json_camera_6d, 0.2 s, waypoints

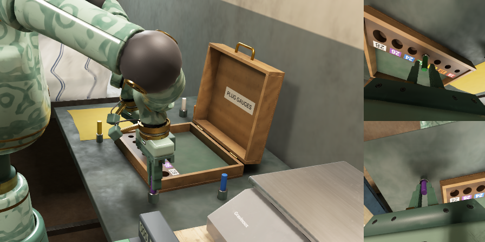R -62 139 1058, -2 91 41, -44 -37 82, 13. L -93 54 1249, 19 80 57, -65 -33 68, 25. Base. Camera 1426, 7 -92 -39
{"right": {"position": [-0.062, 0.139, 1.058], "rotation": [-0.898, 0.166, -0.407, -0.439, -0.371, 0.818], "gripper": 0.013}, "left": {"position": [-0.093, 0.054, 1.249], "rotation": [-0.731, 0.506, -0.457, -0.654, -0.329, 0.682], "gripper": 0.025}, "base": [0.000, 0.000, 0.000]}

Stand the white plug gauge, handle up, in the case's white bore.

{"right": {"position": [-0.060, 0.117, 1.060], "rotation": [-0.901, 0.163, -0.402, -0.434, -0.372, 0.820], "gripper": 0.000}, "left": {"position": [-0.092, 0.036, 1.242], "rotation": [-0.738, 0.500, -0.453, -0.647, -0.333, 0.686], "gripper": 0.025}, "base": [0.000, 0.000, 0.000]}
